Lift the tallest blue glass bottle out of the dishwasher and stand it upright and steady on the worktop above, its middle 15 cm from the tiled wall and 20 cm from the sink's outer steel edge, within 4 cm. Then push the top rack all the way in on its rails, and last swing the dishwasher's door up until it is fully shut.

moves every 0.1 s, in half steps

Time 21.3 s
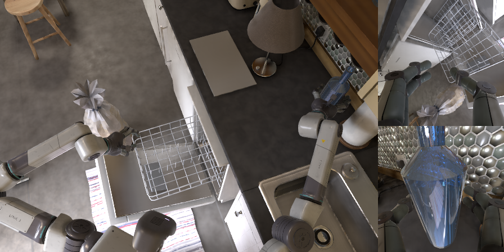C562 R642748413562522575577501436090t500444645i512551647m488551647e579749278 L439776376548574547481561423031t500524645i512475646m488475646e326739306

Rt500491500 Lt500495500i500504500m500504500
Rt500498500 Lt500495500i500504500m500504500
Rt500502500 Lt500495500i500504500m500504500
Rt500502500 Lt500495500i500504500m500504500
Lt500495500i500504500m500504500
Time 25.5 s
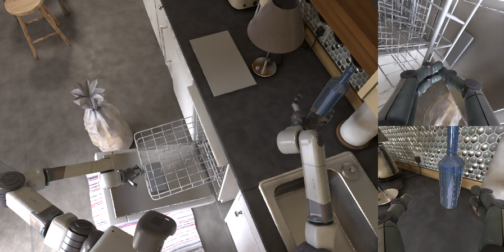C562 R614739394557530577580499440108t500437645i512562647m488562647e594750259 L430864370540582541443557441000t500503645i512495646m488495646e331762320

R424480492483486510500 L563498517503504498500
R422480494483486510500 L580498522504506495500
R421482495481486512500 L591498527505506494500e546568541
R422482494481486512500 L593496530505506494500
R424480492482486513500 L593494530506506495500
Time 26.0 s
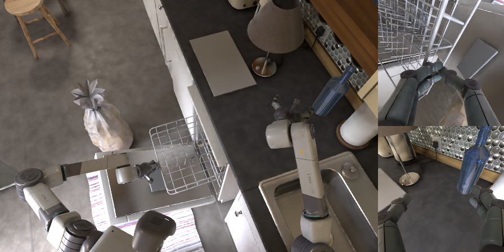C562 R592735393543548577588499452108t500437645i512562647m488562647e590744263 L452864377546578541443562446000t500503645i512495646m488495646e340778329

R428484494484486512500 L592498528506506495500t500499499
R444484495486488508500 L593496527505506494500
R459488496489492506500 L595496529505506494500
R479494496495496504500 L593498530505506494500
L592498528506506495500
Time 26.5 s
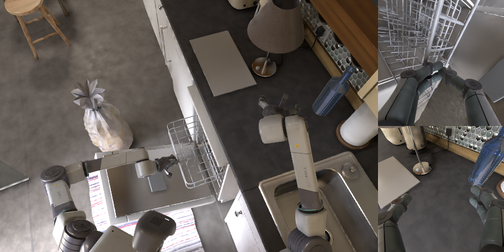C562 R580733392534557575591500459108t500437645i512562647m488562647e587741267 L477864386553574542443567453000t500503644i512496646m488495646e356792337

L595496529506506495500
L593496530505506494500
L592496528505506494500
L590496530505506494500
L593496530505506494500
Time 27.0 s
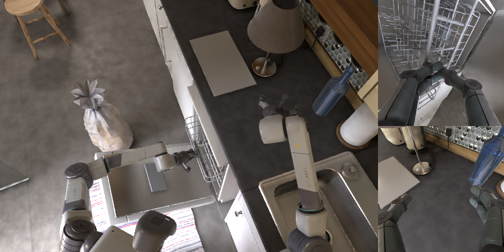C562 R581733392534557575591500458108t500437645i512562647m488562647e587741267 L502864394559569542444572459000t500503644i512496646m488495646e377801343

R500496497 L593496530505506494500e589508525
L588498526505506494500e589488531
L579496525506504495500e586476530
L560494520505504496500e570480520
L545496513e555484513
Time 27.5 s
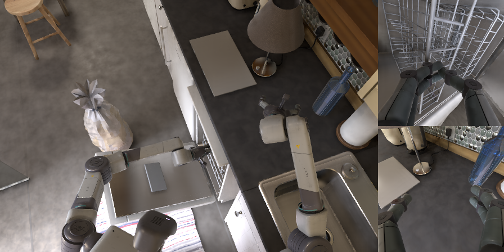C562 R581733392534557575591500458108t500437645i512562647m488562647e587741267 L523864401564565542446576465000t500503644i512495646m488495646e397798350

L533498510e547484512
L529496508e543488507
L526496508e540496503
L524496505e537500499
L521498501
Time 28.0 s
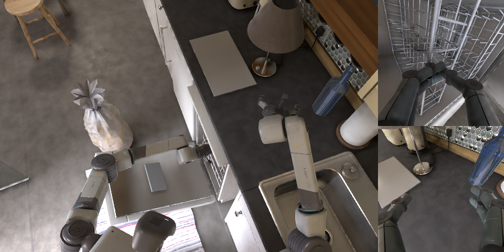C562 R580733392534557575591500459108t500437645i512562647m488562647e587741267 L528864403564564542446577465000t500505645i512501644m488495646e405796351

R501500502 Lt500498499i500495501
R504500499 L518500501i500494502
Li500493502
R505498496 Lt500497499
Li500491503
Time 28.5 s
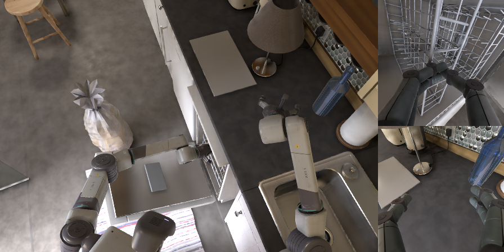C562 R580733392534557575591500458108t500437645i512562647m488562647e587741267 L528864403565564542447577465000t500507645i512502643m488495646e405796352

L519502498t500497499i500491503
R500500500 L516502498t500498499
Li500490503
hold
R503498498
L517500500
Lt500499499i500489504
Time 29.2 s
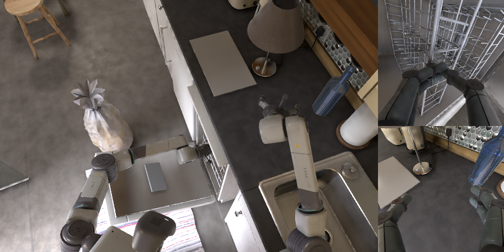C562 R581733392534557575591500459108t500437645i512562647m488562647e587741268 L528864403565564542447577465000t500507645i512503642m488495646e405796352

L506500495
L489498488i500489504
L461496482498498501500t500499499i500490503
L427492473497496500500
L399494466495494496500t500490495i500506497m500507497
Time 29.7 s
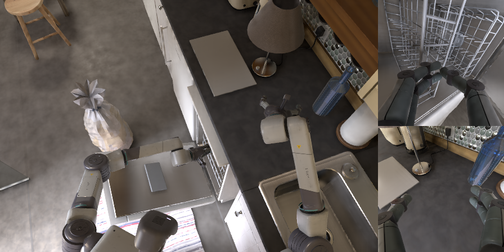C562 R581734392534557575591500458108t500437645i512562647m488562647e587741267 L518863399564564542448577463000t500506644i512492646m488495645e396796351

L389496466491492492500t500480488i500516492m500515492
L392502467487492490500t500476485i500520490m500518490
L397504467486492488500t500484490i500512494m500513493
R505498496 L399506466485490486500t500492496i500506498m500507497
L399506466486488485500t500498499i500501500m500502499
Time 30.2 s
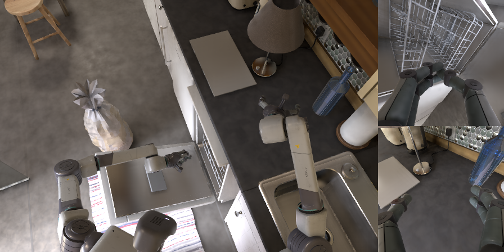C562 R581733392534557575591500459108t500437645i512562647m488562647e587741267 L489864391568562540460577450000t500501642i512496644m488497645e368793344

L393506465486488485500t500504502i500496502m500497501
L396504466485490486500t500504501m500497501
L395504467485490486500i500497501
L397506467485490486500
L396506466484488485500t500501501i500500501
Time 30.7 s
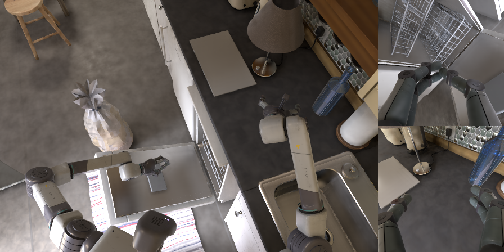C562 R581733392534557575591500459108t500437645i512562647m488562647e587741267 L461866383571559539475573436000t500505643i512493646m488494646e346783333

L399504466485488484500t500491496i500508497m500507497
R500498497 L399506463486488485500t500481489i500516492m500515493
L396504466486488485500t500477485i500519489m500519490
L401504465484490485500t500485490i500513493m500513493
L398506464484490485500t500493496i500507497m500507497
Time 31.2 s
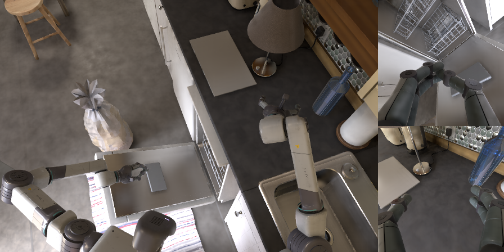C562 R581733392534557575591500459108t500437645i512562647m488562647e587741267 L433868375575554539493565424000t500499641i512497644m488498644e334767324

L399506463485488486500t500499500i500502500m500501500
L397508463485488486500t500505503i500497502m500496502
L395506467484488485500t500505502i500497501m500496501
L396506469486490485500i500497501
L398508464485488486500t500504501
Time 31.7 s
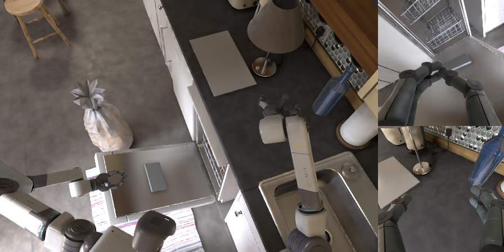C562 R581733392534557575591500459108t500437645i512562647m488562647e587741267 L405870366577550540509553416000t500504643i512494646m488494646e327758313

L401510465483488488500i500499500e489488478
L402516464484486489500t500496499i500504499m500503499
L404522462484486492500t500485492i500512494m500512494
L407532457482486493500t500476486i500519490m500519490
L415536457482484496500t500480488i500516491m500516492
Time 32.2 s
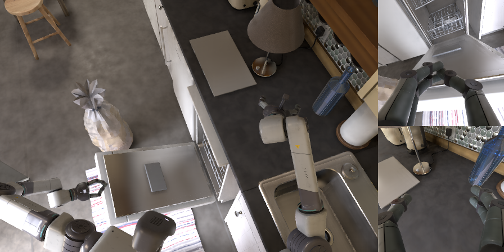C562 R581733392534557575591500459108t500437645i512562647m488562647e587741267 L379877356576550542525538411000t500500641i512497644m488497644e325755310

L422544454480484500500t500488493i500510495m500510495
L428552452480482503500t500496497i500505498m500504498
L439560453480482507500t500502501i500500501m500499501
L450568450480482510500t500505502i500497501m500497501
L462572453481484512500i500497501m500497501
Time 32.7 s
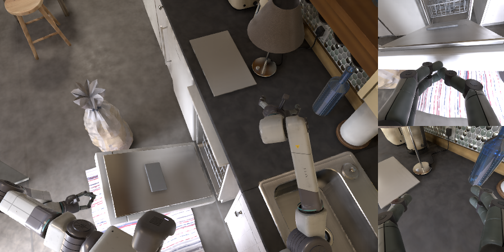C562 R581733392534557575591500459108t500437645i512562647m488562647e587741267 L362893343566561543538522410000t500503642i512495646m488495646e327762314

L471574455481484514500m500498501
L480568460482486516500
L490550470487490512500
L498530481492494509500t500497499i500503499m500504499
L498512491t500486492i500512494m500512494
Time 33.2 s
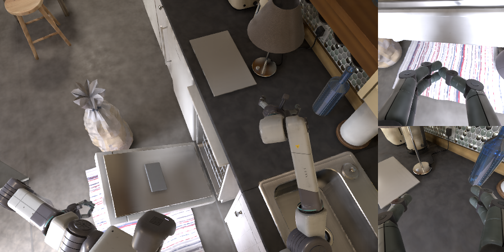C562 R581733392534557575591500459108t500437645i512562647m488562647e587741267 L358908336555573540544515412000t500504643i512494646m488494646e330771317

Lt500478486i500519490m500519490
Lt500481488i500516491m500516491
Lt500489493i500510495m500510495
Lt500496498i500504498m500504498
Lt500502501i500499501m500499501
L503496500t500506503i500496502m500496502
Lt500505502m500497501
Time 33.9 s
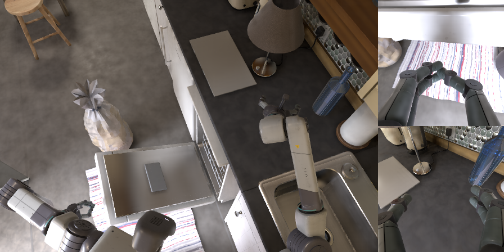C562 R581733392534557575591500458108t500437645i512562647m488562647e587741267 L358908336555573540544516412000t500502642i512495646m488495646e330771317

hold
hold
L510512507
L525526516t500491496i500508497m500508497
L541542527t500481489i500516492m500516492
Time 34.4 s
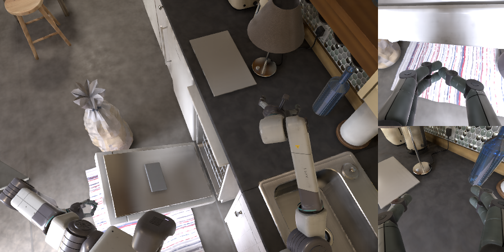C562 R581733392534557575591500458108t500437645i512562647m488562647e587741267 L362912338555573540544515412000t500503642i512495646m488495646e332774319

L549548531t500477485i500519489m500519489
L553536530t500485491i500513493m500513493
R500496497 L549514528t500493496i500507497m500507497
L536484521t500499500i500502500m500501500
L530464510t500506503i500497502m500496502
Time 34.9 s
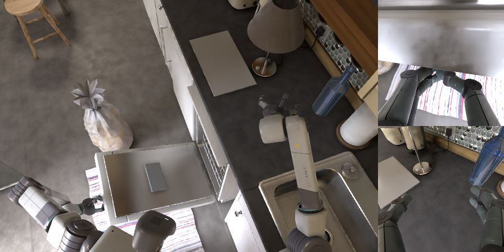C562 R581733393534557575591500459108t500437645i512562647m488562647e587741268 L373917345555573540544515412000t500500641i512496646m488496645e336781322

L525448506i500497501
L533436510
L541422514t500504501i500498500
R502498496 L549412515
L556404521
